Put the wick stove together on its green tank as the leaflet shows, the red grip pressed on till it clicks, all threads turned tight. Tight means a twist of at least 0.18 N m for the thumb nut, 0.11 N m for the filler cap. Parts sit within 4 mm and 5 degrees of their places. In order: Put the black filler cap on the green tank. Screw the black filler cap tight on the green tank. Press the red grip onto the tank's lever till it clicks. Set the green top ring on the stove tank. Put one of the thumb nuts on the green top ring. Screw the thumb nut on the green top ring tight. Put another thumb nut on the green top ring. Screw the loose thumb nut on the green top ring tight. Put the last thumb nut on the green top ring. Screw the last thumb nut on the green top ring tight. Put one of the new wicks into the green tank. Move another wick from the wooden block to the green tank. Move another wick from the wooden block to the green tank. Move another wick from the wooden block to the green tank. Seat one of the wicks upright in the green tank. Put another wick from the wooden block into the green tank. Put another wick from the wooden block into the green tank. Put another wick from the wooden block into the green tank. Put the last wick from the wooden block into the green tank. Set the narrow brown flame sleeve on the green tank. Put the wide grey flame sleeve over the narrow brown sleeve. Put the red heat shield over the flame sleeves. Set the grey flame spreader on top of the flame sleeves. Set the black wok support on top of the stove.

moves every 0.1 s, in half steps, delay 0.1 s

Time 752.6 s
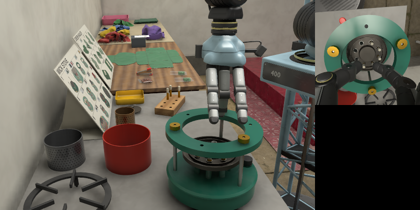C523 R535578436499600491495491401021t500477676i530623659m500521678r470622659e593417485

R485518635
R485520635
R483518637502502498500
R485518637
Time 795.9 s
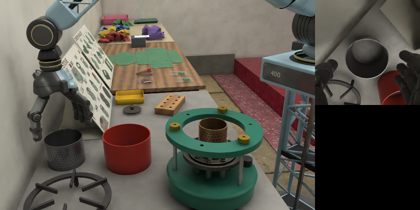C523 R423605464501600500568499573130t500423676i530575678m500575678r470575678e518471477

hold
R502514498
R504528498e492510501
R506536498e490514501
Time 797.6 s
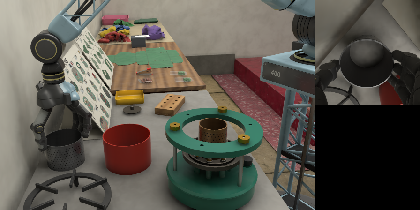C523 R424614464500600500568500573112t500430676i530558678m500565678r470557678e515475477

R502460500i500491500r500493500
R508434499t500514501
R512418495
R519408491e540444503
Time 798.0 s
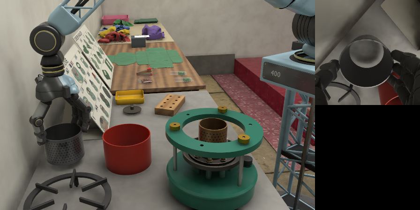C523 R424607464500600500569500573112t500429676i530557678m500564678r470556678e518470477

R529410490e544442503
R539418489502498498500e548442502
R545424487502496498500
R551432484
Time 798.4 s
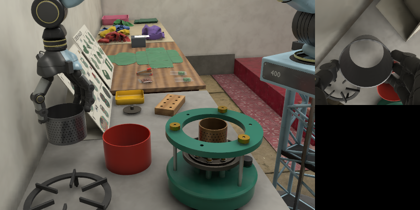C523 R429589462500600501568500573112t500429676i530557678m500564678r470556678e527458478

R560438483500498500500
R570442479498496500500
R580446476500496498500
R588450473500496498500
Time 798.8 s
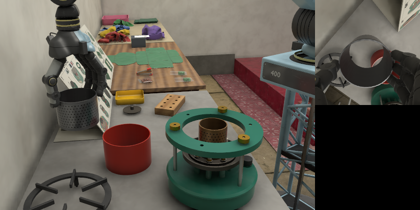C523 R441576458499600501566500575112t500429676i530557678m500564678r470556678e540446477

R597458467500496498500
R609464466500494498500
R617470463500494498500e586448503
R624474460500494498500e588450505
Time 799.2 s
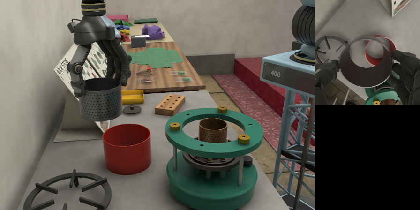C523 R461567452499600501564500577112t500429676i530557678m500564678r470556678e556434476

R630480460500494498500e590454503
R632482458500492498500e592458503
R634484458
R634484458500494498500
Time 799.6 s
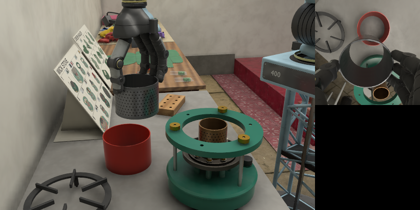C523 R487562444499600501560500580112t500429676i530557678m500564678r470556678e575424477

R632486460500492498500
R630486460500492498500
R624488460500494496500
R605496466500496496500
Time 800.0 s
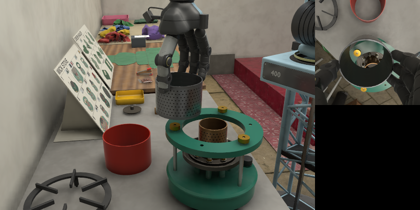C523 R514559436498600501557500582112t500429676i530557678m500564678r470556678e595417479

R578508474500496498500
R545524485
R521534494
R504526496
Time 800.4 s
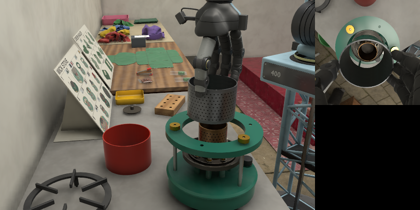C523 R532561430499600501555500584112t500429676i530557678m500564678r470556678e604416480

R500510498
hold
hold
R500522502498498498500
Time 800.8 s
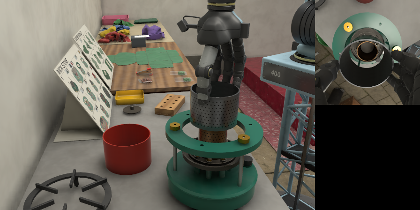C523 R532564430500600501555499584112t500429676i530557678m500564678r470556678e602416479

R502546504
R502574504
R500586502
R500578500
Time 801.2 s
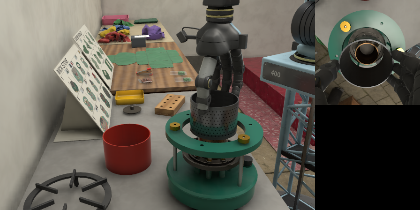C523 R532573430501600500554500584112t500429676i530557678m500564678r470556678e596417476

R500558500
R502534500
R502520500
hold
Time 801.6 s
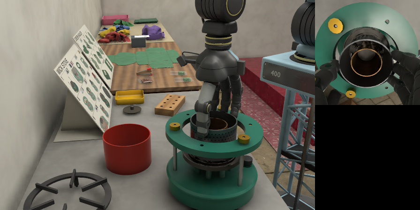C523 R533586430501600500554499584112t500429676i530557678m500564678r470556678e585421471

hold
hold
Rt500508501i500496500m500496500r500497500
Rt500499500i500499500m500500501r500499500
